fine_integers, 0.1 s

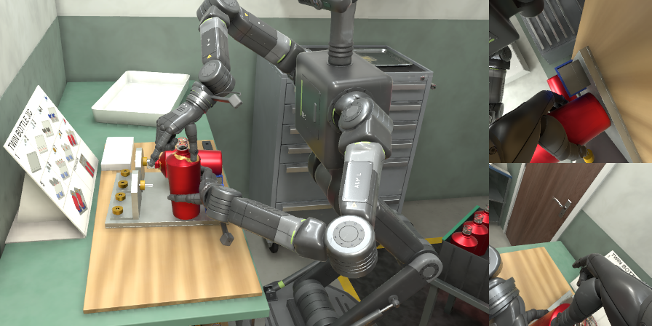R 476 146 221, 17 10 -98, 86 46 20, 73, tips 16 -13 122, 16 105 124, 6 44 74, -10 41 66, -22 39 59. L 445 80 94, 73 -62 -28, 66 75 5, 67, tips 15 0 124, 20 -83 126, 3 -82 125, -13 -83 121, -28 -87 109. Base. Camera 554 1194 762, -21 -86 -46, -98 21 5
47551,14630,22094,15610,26043,2699,7296,1635,-1349,12223,1556,10530,12375,626,4364,7404,-952,4050,6605,-2152,3864,5949,44467,8048,9444,6902,17492,-4529,6735,1517,-48,12404,2014,-8322,12558,303,-8244,12544,-1300,-8252,12134,-2821,-8728,10912,0,0,0

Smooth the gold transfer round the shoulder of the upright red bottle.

47614,14524,22456,15517,26023,2767,7020,1235,-1026,12333,1561,10535,12374,627,4366,7413,-954,4055,6614,-2127,3887,5896,44403,8090,9124,6901,17662,-4594,5274,1681,-6248,10802,2039,-4945,11755,465,-6149,11877,-1188,-7187,11962,-2719,-7736,11092,2,-5,1
